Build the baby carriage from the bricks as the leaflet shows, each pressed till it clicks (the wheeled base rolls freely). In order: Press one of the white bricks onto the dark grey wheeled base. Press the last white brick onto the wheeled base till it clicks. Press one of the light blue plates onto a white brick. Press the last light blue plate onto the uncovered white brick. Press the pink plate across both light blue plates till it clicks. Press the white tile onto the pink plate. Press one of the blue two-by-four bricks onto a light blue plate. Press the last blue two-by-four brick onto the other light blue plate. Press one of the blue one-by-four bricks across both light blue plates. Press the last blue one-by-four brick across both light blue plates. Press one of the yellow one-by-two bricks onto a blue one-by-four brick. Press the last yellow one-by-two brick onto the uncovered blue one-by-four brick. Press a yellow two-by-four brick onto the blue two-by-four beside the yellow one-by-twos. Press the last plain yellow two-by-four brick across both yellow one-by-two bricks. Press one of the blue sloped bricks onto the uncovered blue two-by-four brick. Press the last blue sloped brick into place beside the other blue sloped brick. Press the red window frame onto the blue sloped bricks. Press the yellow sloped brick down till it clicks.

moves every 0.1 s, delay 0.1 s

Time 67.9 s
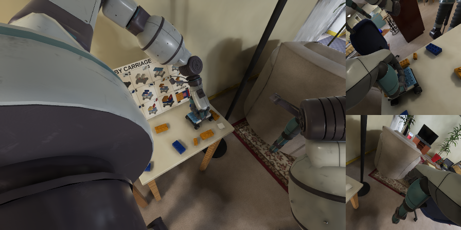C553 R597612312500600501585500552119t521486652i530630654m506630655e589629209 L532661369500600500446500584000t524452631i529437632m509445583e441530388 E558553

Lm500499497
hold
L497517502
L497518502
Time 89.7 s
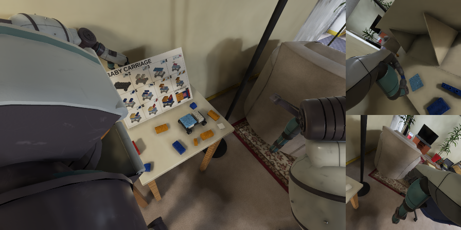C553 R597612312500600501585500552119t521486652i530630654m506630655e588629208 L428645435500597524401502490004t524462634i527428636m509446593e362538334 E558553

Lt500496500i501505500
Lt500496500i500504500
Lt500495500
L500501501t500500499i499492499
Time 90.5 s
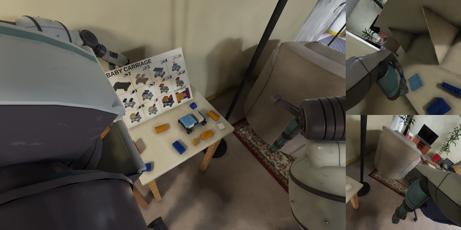C553 R597612312500600501585500552119t521486652i530630654m506630655e588629209 L429649436500597524400502491008t524462633i526421635m509446593e363540336 E558553

L507542511500502500500t500509499i499489500
L506537509t499511504i498490504
L504527506500501500500t499509506i498492505
L502517503t500506504
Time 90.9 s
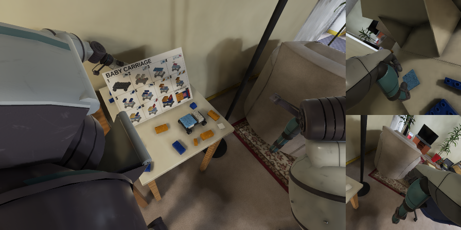C553 R597612312500600501585500552119t521486652i530630654m506630655e588629208 L432665440501597523400502493028t524475635i524407638m509446593e369549343 E558553

Lt500503502
Lt499501501
hold
Lt500499500
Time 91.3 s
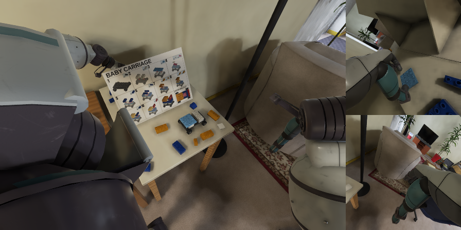C553 R597612312500600501585500552119t521486652i530630654m506630655e588629208 L432668441501597523400502494034t523479639i523404640m509446593e371552345 E558553

L500502500t501500500
L501507499501500500500
L501510499
L500511500
L500509501
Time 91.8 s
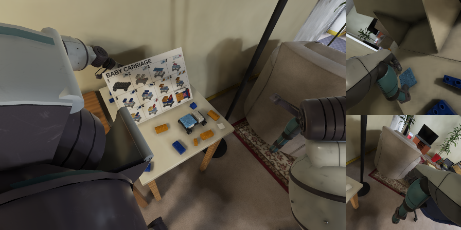C553 R597612312500600501585500552119t521486652i530630654m506630655e588629208 L433670440501597524400502494034t524479639i523404640m509446593e372553345 E558553

L501507500
L501504500
L500502499
hold
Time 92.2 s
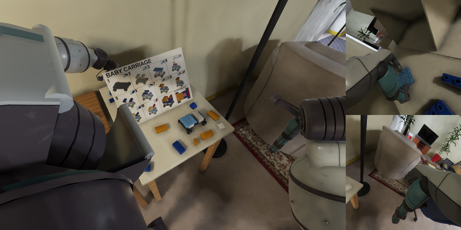C553 R597612312500600501585500552119t521486652i530630654m506630655e588629208 L433673441501597524400503494034t524479639i523404640m509446593e373555346 E558553

hold
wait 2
Lt500497499i500503499m500500499
Lt500495499i501504499m500500497
Lm500501496
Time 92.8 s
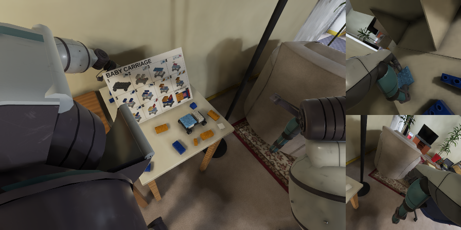C553 R597612312500600501585500552119t521486652i530630654m506630655e588629208 L433673440501597524400502494033t523479638i523405640m509446593e372555346 E558553

Li500504499m500500496
Lm500500496
hold
Lm500499498
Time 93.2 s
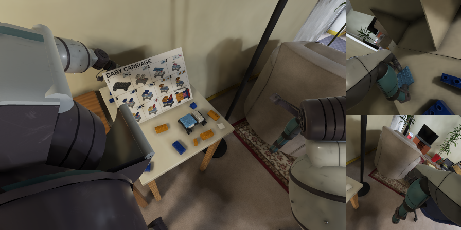C553 R597612312500600501585500552119t521486652i530630654m506630655e588629208 L433673440501597524400502494032t523478638i523405640m509446587e372555346 E558553

hold
L499496500
L498487499
Re500500500 L497476496e492483493
L496465492t500498499i500502499m500500499
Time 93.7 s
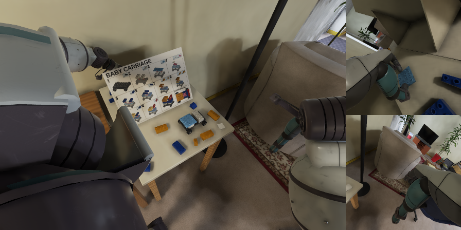C553 R597612312500600501585500552119t521486652i530630654m506630655e588629208 L432670440501597524400502494028t524475638i524409639m509445586e371554344 E558553

L494457489t500498499m500500498
L493452488t501502496i501499497m500501507
L494450487t501499496i501501497
L496449487
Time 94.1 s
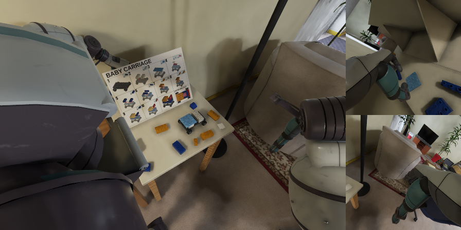C553 R597612312500600501585500552119t521486652i530630654m506630655e588629208 L430651436501597525400502494026t524475635i525409637m509446589e365544338 E558553

L497449486t500497499i500503499
L499449484t500497500i500505500e488471479
L500462488t500496500i500505500e492479485
L501483494t500496500i501505500
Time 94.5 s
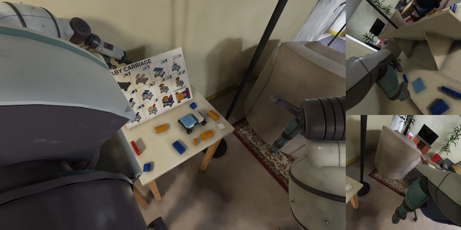C553 R597612312500600501585500552119t521486652i530630654m506630655e588629208 L429630430500597525400502494021t524471633i525414635m509446593e359532328 E558553

Li501505500
Lt500498500i501505500
L500501501t500498500i501505500
Lt500497500i500505500
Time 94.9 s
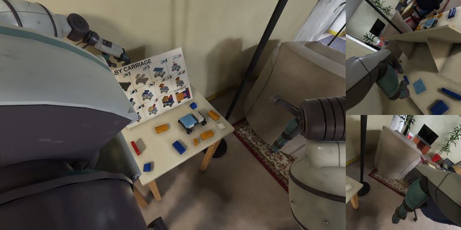C553 R597612312500600501585500552119t521486652i530630654m506630655e588629208 L429628429501597524400502494014t524468633i526420635m509446593e358530326 E558553

Lt500496500i500505500
Lt500496500i500505500
Lt500496500i501505500
Lt500497500i501505500
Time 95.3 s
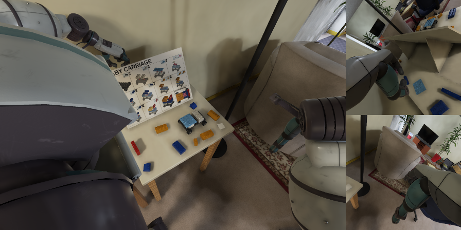C553 R597612312500600501585500552119t521486652i530630654m506630655e588629208 L429628429501597524400502494007t524463633i527426635m509446593e358530327 E558553

Lt500497500i501505500
Lt500496500i501505500
Lt499495500i500505500
Lt500495500
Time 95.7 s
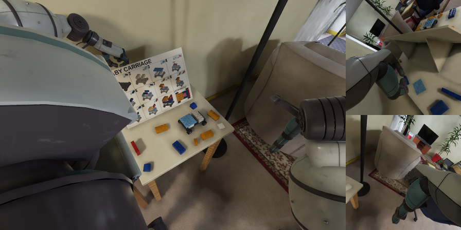C553 R597612312500600501585500552119t521486652i530630654m506630655e588629208 L429628429501597524400502494000t524459634i528432636m509446593e358530326 E558553

L500501501t500499500i499493500
L501502503t500504500i498488500
L502508505t500509500i498486500
L503521509t500511501i499488500
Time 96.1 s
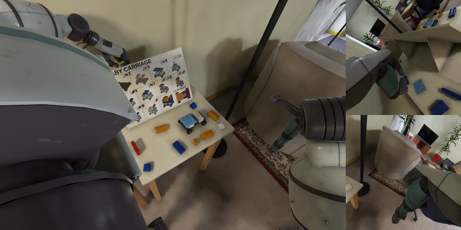C553 R597612312500600501585500552119t521486652i530630654m506630655e588629208 L429629430501597524400502494003t524459634i527425636m509446593e358530327 E558553

L504533512t500511501i499489500
L505542514t500511501i499489500
L505546514t500511503i498489503
L505548513500501500500t499508504i498492505
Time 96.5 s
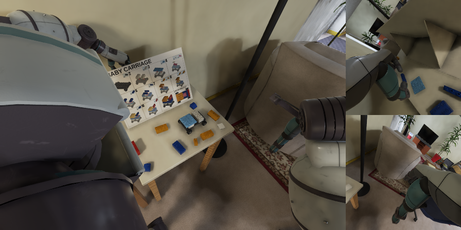C553 R597612312500600501585500552119t521486652i530630654m506630655e588629208 L431644435501597524400503494024t524473635i525411636m509446593e362537333 E558553

L504546512i499496504
L503542511
L503537508t499501500
L502528505
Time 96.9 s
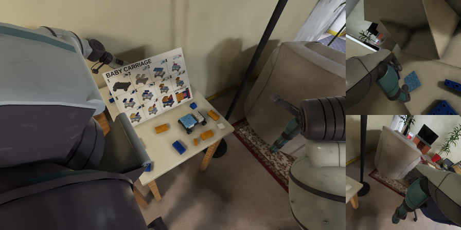C553 R597612312500600501585500552119t521486652i530630654m506630655e588629208 L433662439502597524400503495033t523479638i524405640m509446593e369548342 E558553

L501518502t501500500
L501508501t501500500
L500502500
hold
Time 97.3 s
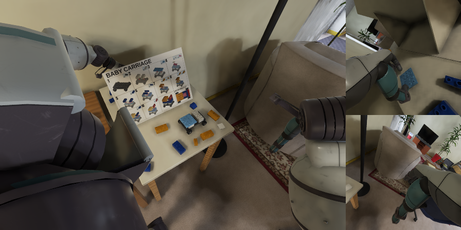C553 R597612312500600501585500552119t521486652i530630654m506630655e588629208 L433669441501597524400503495033t523479638i524405640m509446593e372553345 E558553

hold
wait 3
L499500500
hold
hold
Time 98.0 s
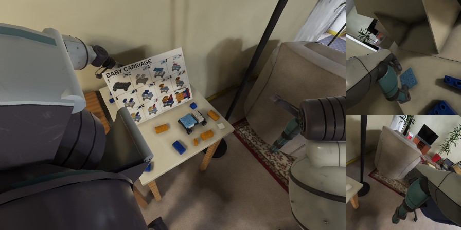C553 R597612312500600501585500552119t521486652i530630654m506630655e588629208 L433669440501597524400503495033t523479638i524405640m509446593e372553345 E558553

hold
L500503500
L501507499
L501509500e504499504
L501508500e504500505
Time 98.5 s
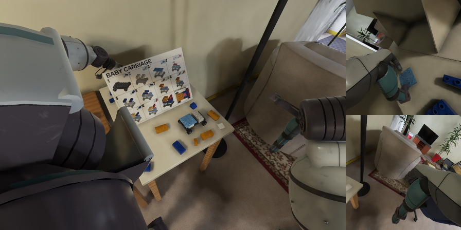C553 R597612312500600501585500552119t521486652i530630654m506630655e588629208 L433671440501597524400503495033t523479638i524405640m509446593e372553345 E558553

L500506500e503503504
L499505500500500501500e501503500
hold
hold
